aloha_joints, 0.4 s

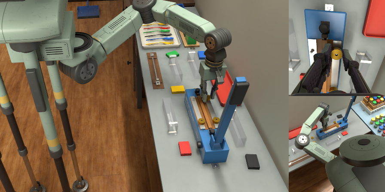R joints -41 110 85 100 70 91 26, 712 -102 102, 0 0 -100, 100 6 0, 23. Torso joints 585. Base. Camera 354 -1019 921, 9 75 -66, 99 -11 1
[-0.713, 1.911, 1.482, 1.748, 1.223, 1.591, 0.453, 0.19, 0.585, 0.000, 0.000, 0.000]

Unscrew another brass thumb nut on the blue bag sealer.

[-0.713, 1.921, 1.489, 1.748, 1.216, 1.587, -0.533, 0.12, 0.585, 0.000, 0.000, 0.000]
